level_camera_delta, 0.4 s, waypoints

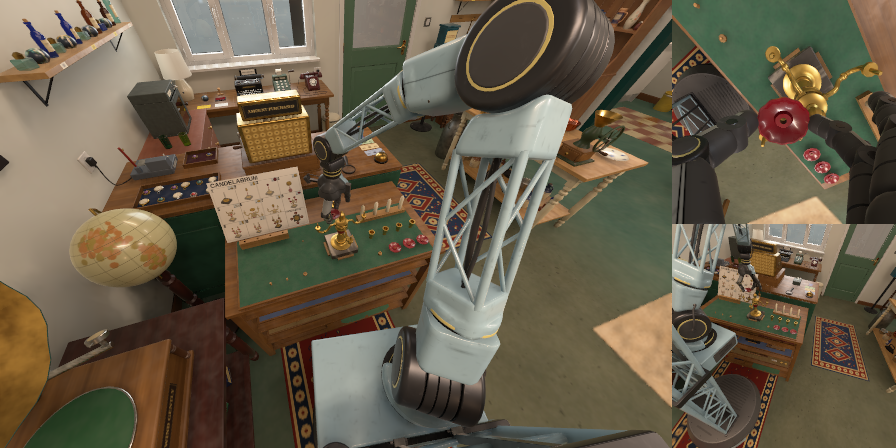R -12 621 603, 0 100 -1, 34 0 94, 52, tips 0 -39 176, 30 95 177, 0 36 178, -30 94 176. Base. Head -8 49. Camera 910, 0 75 66, 100 0 0

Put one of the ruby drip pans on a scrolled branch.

R455534503500456500485t500510498i500500500m500485497r500500500 B500500500 E499500
